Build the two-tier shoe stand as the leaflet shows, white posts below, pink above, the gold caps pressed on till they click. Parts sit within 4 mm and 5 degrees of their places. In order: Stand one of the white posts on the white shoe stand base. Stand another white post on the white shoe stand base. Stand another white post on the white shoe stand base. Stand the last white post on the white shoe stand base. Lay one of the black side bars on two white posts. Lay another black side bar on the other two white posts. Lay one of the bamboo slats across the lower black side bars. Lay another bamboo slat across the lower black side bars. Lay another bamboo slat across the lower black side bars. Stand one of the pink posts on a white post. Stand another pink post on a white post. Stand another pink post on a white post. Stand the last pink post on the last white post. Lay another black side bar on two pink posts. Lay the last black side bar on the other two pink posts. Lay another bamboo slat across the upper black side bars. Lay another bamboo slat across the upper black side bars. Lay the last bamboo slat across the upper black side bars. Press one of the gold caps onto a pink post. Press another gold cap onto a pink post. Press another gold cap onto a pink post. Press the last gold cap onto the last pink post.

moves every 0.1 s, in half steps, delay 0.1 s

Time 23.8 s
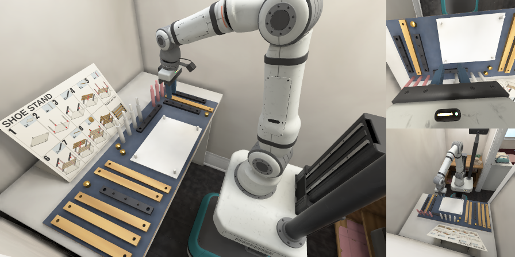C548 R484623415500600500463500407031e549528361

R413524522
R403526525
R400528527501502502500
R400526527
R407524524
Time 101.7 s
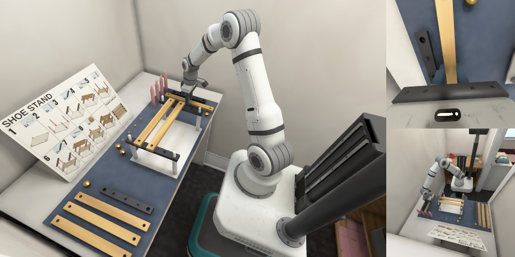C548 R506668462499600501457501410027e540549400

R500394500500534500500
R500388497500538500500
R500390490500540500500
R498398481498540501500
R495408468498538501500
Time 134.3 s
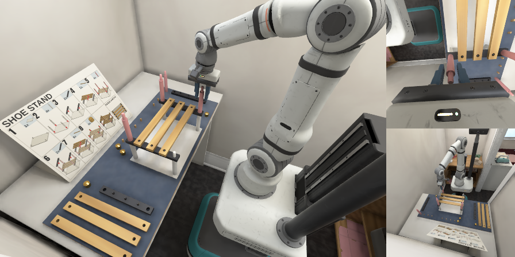C548 R518619411500600500407500537031e571524343

R500400500
R500390500
R496388508
R491392517
R478410537
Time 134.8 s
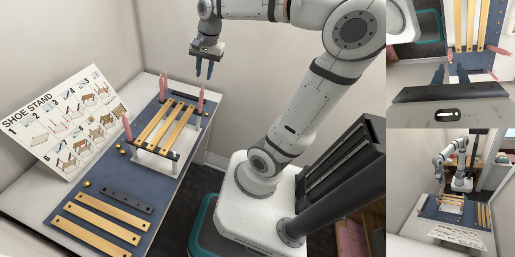C548 R517592412499600501407499537031e575524339

R467432556
R455464578
R447492592
R444516597
R444528597
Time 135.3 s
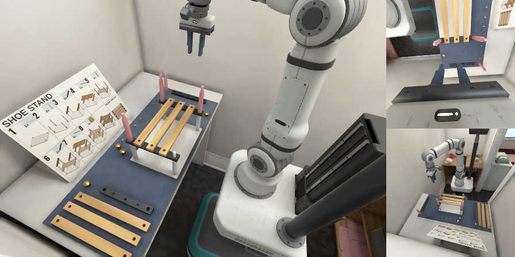C548 R506583431500600500407500537031e561525356

R445536596
R446542593
R447548592
R450550589
R451556586
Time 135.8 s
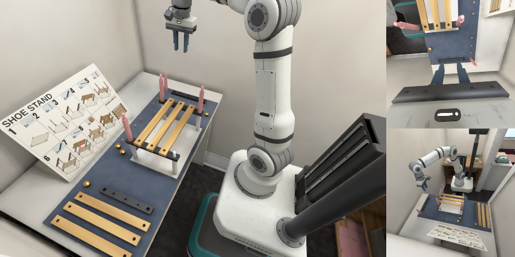C548 R492594455500600500407500537031e546534378

R451560586
R451562584
R453564582
R455566578
R456570577
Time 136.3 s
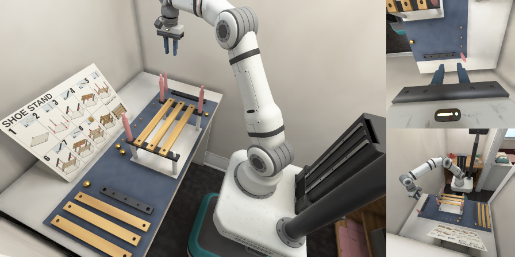C548 R480610476500600500407500537031e533552399

R460578569
R465588560
R476590541
R485586527
R494564512
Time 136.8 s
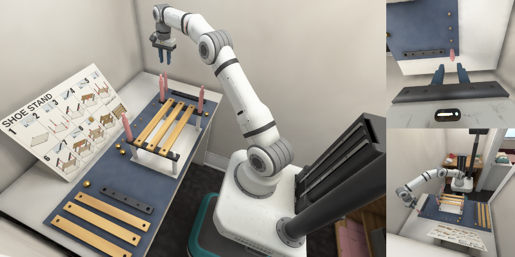C548 R472632489500600500407500537031e524571412

R498540504
R500518500
hold
hold
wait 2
R500512500
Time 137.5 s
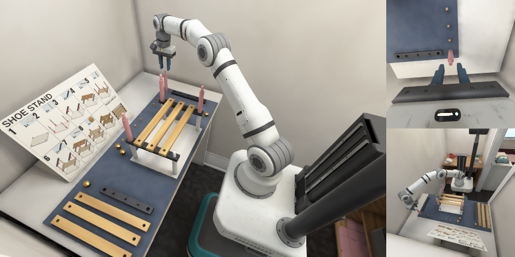C548 R472637490500600500407500537031e524572412

R500528500
R500550500
R500566500
R500572500
R500566500
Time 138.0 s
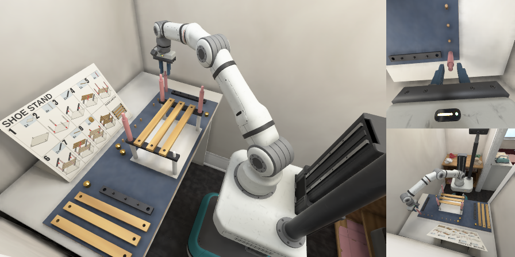C548 R472648490500600500407500537031e523574414

R500548500
R502528499500500500481
R500512500
R500506500
hold
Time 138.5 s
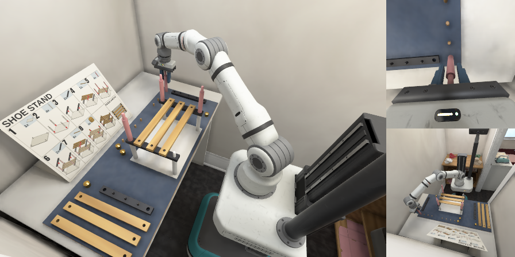C548 R472658490500600500407500537021e522577415

hold
hold
R500500500500500500492
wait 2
R500488500
R502470499
R500438497
R502412496
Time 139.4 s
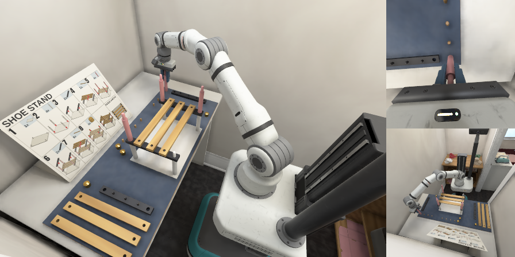C548 R472655490500600500407500537018e523576414

R503394488
R509390475
R515392458
R520400441
R527416424
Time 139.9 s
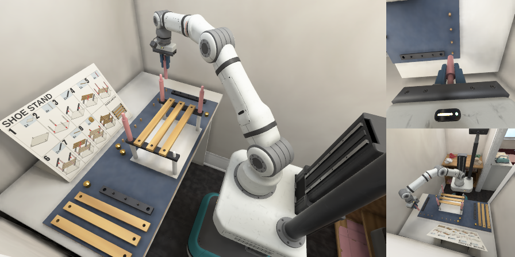C548 R474628483500600501407499537018e528560405

R531434410
R535454399
R536468393
R537482388
R537490388
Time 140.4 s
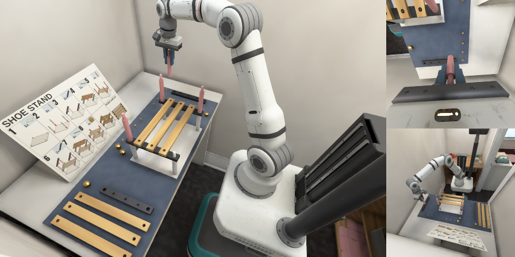C548 R482614459499600501407499537018e540539383

R536494386
R531494387
R527492385
R524492385
R520494383
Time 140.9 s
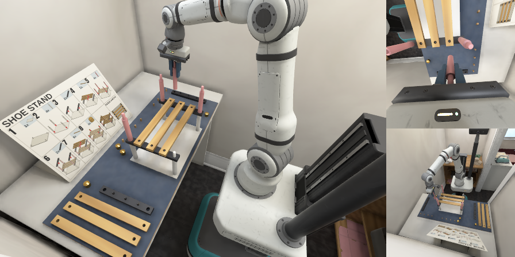C548 R490613433500600501407499537018e550529366

R516494384
R512494385
R509494384
R505494382
R502492382
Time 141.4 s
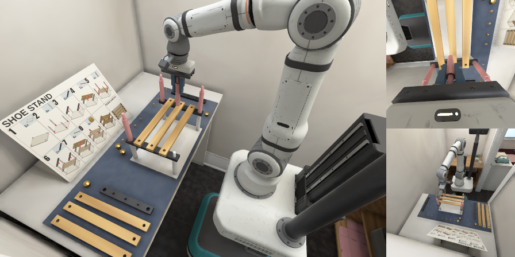C548 R494611400500600501407499537018e567524345

R499492382
R498494383
R495494382
R495494382
R495492390
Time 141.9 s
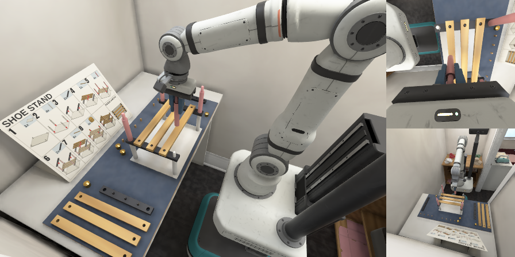C548 R494610369500600501407499537018e579524339

R497494401
R495496428
R496496455
R496496478
hold
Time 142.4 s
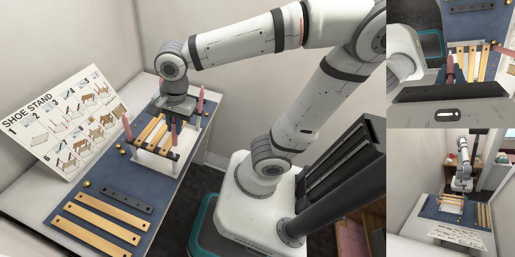C548 R493609350500600500407500537018e583524340

hold
hold
hold
R500510500
R500522500
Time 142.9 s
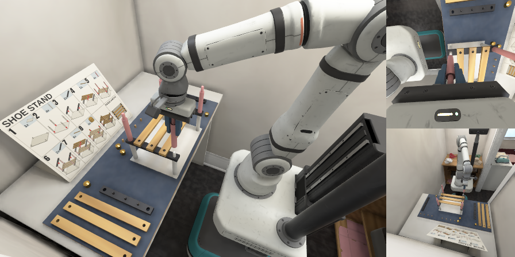C548 R493609350500600500407500537018e582524340

R498534501
R500540500501500502500
R500536500
R501530502
R498526501
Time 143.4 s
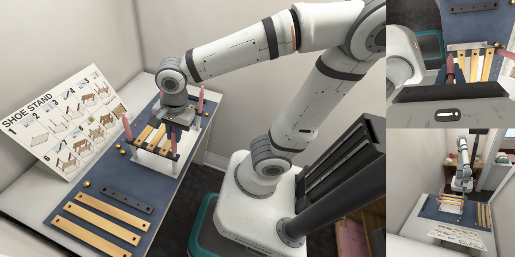C548 R493618350499600501407499537018e579524341

R500530500
R500528500
R502524499
R500514500
hold
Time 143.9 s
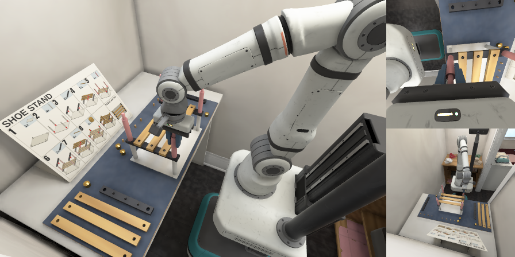C548 R493625350499600501407499537018e576524341

hold
hold
R500502500500500500516
hold
hold
hold
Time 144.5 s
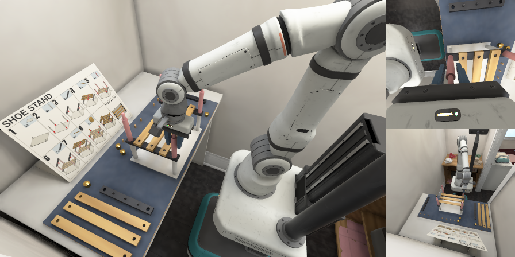C548 R493625350499600500407499537034e576524341

R500494500
R500482500
R500464500500494500500
R500438500500482500500
R500416500500472500500
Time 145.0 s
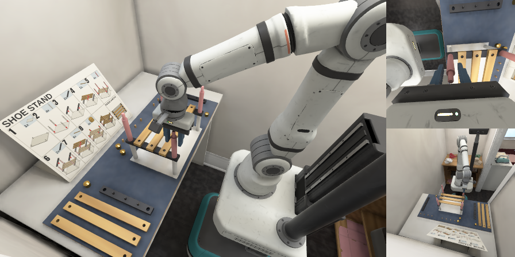C548 R493618350499600500405499532034e579524341

R500400500500466500500
R499400498500464500500
R492412496500462500500
R484434489502462499500
R474464482500462497500
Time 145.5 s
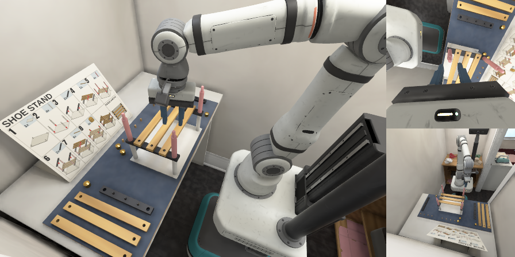C548 R492595349499600501400499500034e585524340

R464494477499462498500
R455524472500462500500
R447548465500462500500
R442570461500464500500
R439582461500464500500
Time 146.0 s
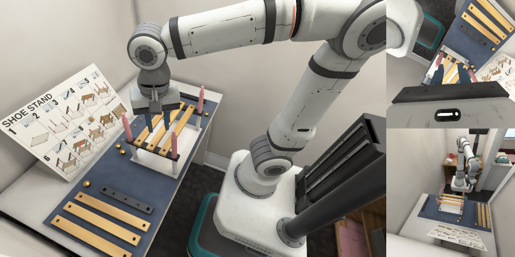C548 R482600342499600500405500470034e575524341

R443586463500466500500
R447586465498466501500
R450586468498464501500
R454588470498462501500
R455592469500462500500
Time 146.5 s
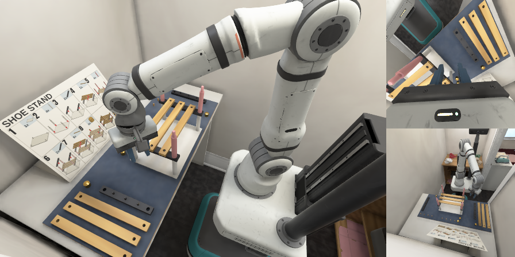C548 R466624332499600500421500439034e551526339

R457596470500462500500
R455596472500462500500
R455598472498462501500
R457598470498464501500
R461592472500466503500
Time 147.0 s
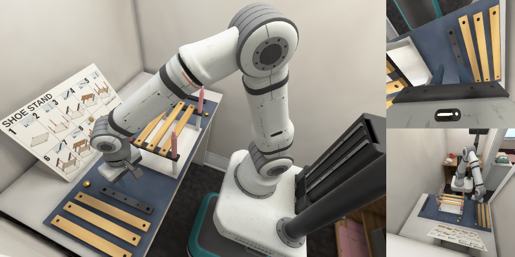C548 R455650325500600500445500416034e528534335

R470578481501470502500
R480560488500476500500
R491544495500484500500
R496528498498490501500
R502514499
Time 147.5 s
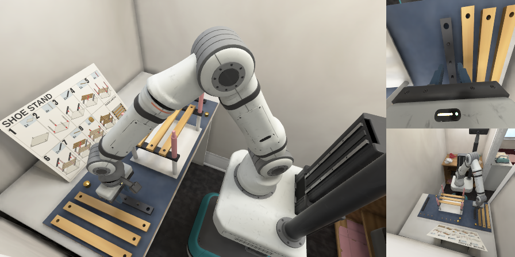C548 R450665321500600500462500407034e516541332

hold
hold
R500498500
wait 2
R500510500
R500520500
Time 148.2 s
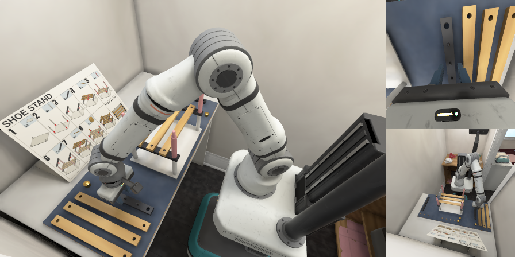C548 R450666321499600500463499407034e516541332

R500530500
R500534500501498502500
R501530502
R500522500500500500485
R500512500
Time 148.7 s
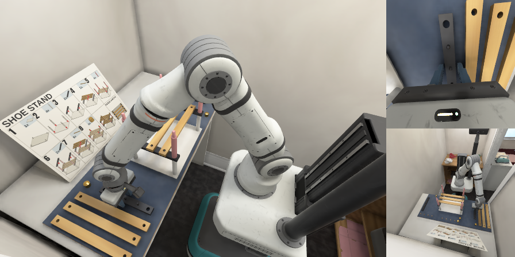C548 R450673321499600500463500407032e512545331

hold
R500502500
hold
hold
R500502500500500500490
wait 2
R500490500
R500474500
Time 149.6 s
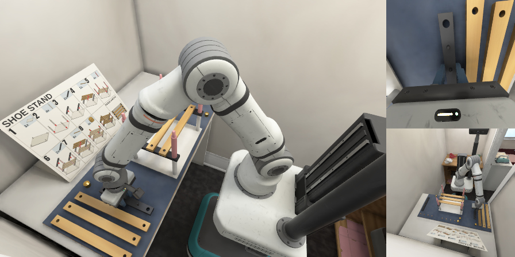C548 R450673321499600500463500407025e511545331

R502446503
R505422506
R509404515
R513396523
R519396534
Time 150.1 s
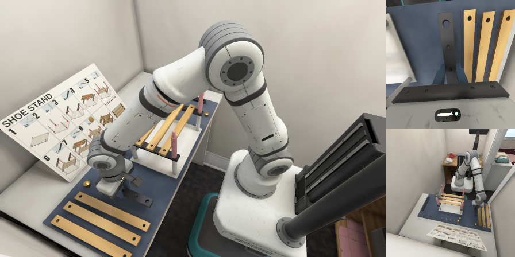C548 R451656323499600500463500407025e520538333

R525400542
R530404548
R532406554
R533408555
R532410554
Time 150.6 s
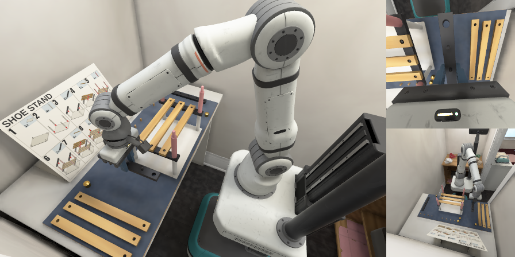C548 R458631335499600500463499407025e539529339

R530410555
R530410555502502499500
R533410555
R532412554
R528424549
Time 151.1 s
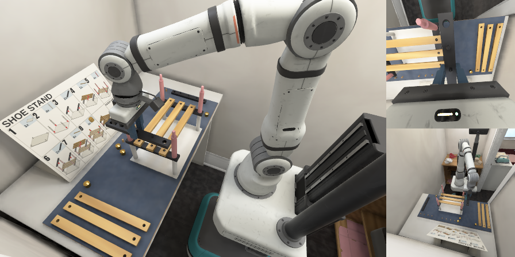C548 R467606351499600500462500407025e558525343

R523442543
R517476532
R513504523
R507524512
R504526505
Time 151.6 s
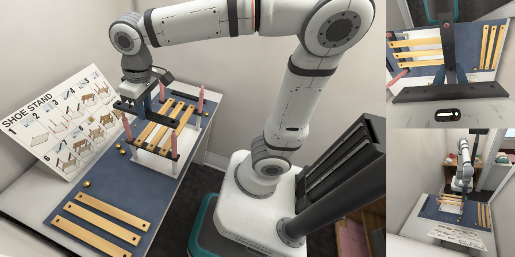C548 R471600358500600500462500407025e562524343

R500518500
hold
R500500500
hold
hold
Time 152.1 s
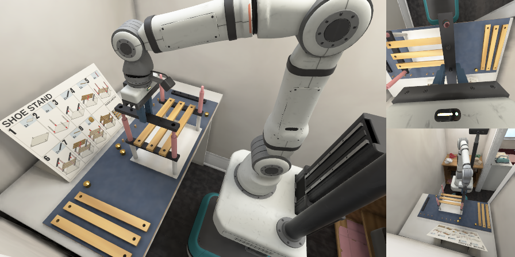C548 R472603359500600500462500407025e562524343

R500500500
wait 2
R500506500
R500514500
R500520500
R500524500
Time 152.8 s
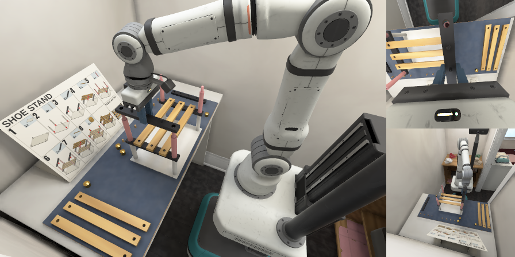C548 R472605359500600500462500407025e561524343

R500526500
R500528500
R500528500
R500524500
R500514500
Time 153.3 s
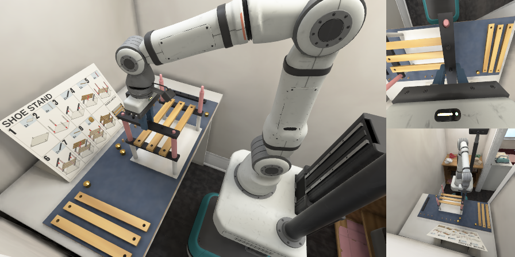C548 R471612359500600500462500407025e559525344

hold
hold
R500502500500500500510
R500502500500500500509
hold
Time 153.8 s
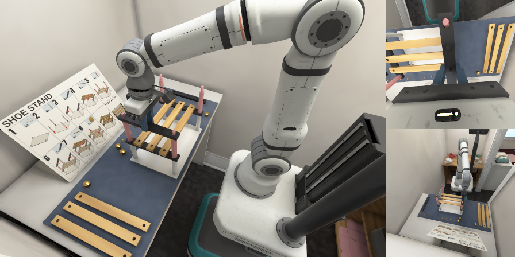C548 R471613358500600500462500407034e559525344

hold
R500492500
R500480500
R501456502
R502430506
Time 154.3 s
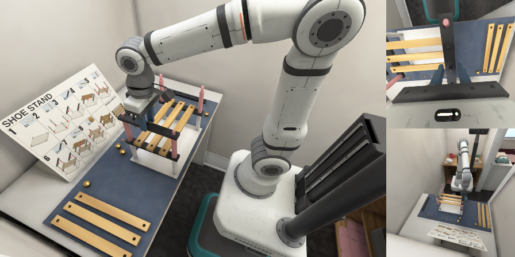C548 R471609359500600500462500407034e560524343

R506414518
R511414534
R516436556
R521466575
R526502589
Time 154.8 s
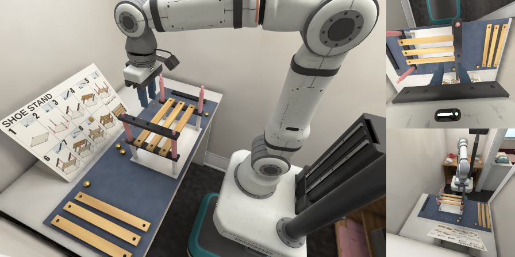C548 R475592369499600500462500407034e564524344

R529530596
R531550598
R529558596
R527560596
R528562595
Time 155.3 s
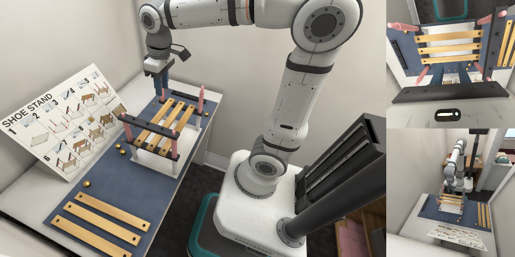C548 R482603394499600500462500407034e561525348

R528562595
R528562595
R527560596
R528560595
R528560595
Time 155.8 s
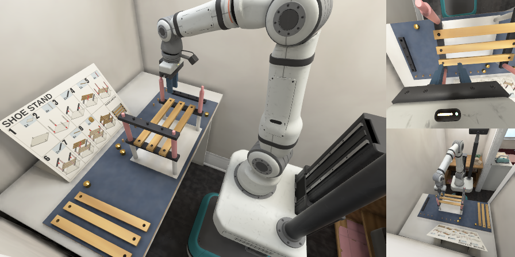C548 R489619419500600500462500407034e553527359

R528560595
R527560596
R525560594
R527560593
R528560595
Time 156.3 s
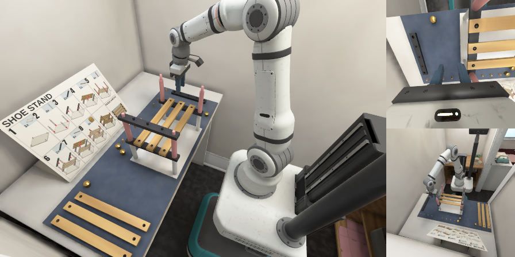C548 R495632441500600500462500407034e547532372

R528560595
R527560596
R527562593
R527564593
R524568580
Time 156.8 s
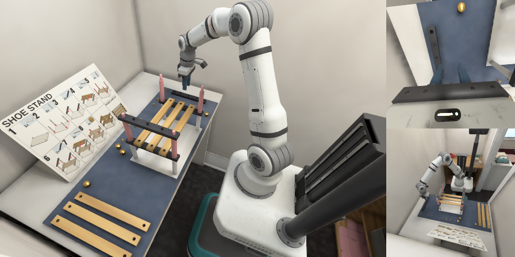C548 R503648465500600500462500407034e543542392

R517576561
R510570535
R504552515
R502528503
hold
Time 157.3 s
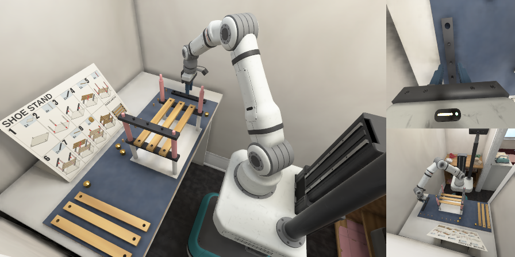C548 R506665476500600500462500407034e540554406

R500502500
hold
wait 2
R500508500
R500520500
R500532500
